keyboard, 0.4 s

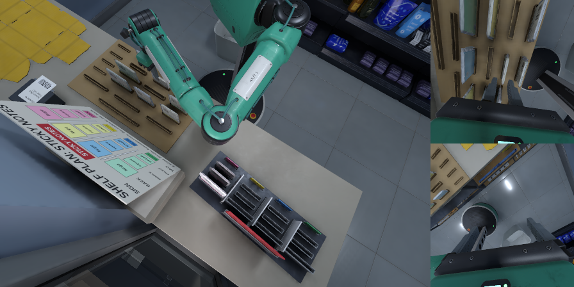R -344 456 1001, 0 100 0, -51 1 86, 110. L -171 679 521, 1 100 0, 55 -1 83, 24. Base. Camera 795, 7 94 32, 100 -8 0

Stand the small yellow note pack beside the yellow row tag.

L> a4 f3 w11
